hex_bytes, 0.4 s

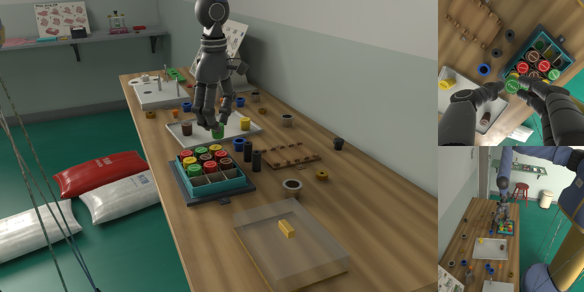R -19 341 821, 0 100 0, -57 0 -82, 24, tips 0 -24 177, 15 23 178, -15 23 178. Camera 460, -2 45 89, 100 4 0

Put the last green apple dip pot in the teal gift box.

B6BAD884D80A7F6820EFD800800800800800800800800800
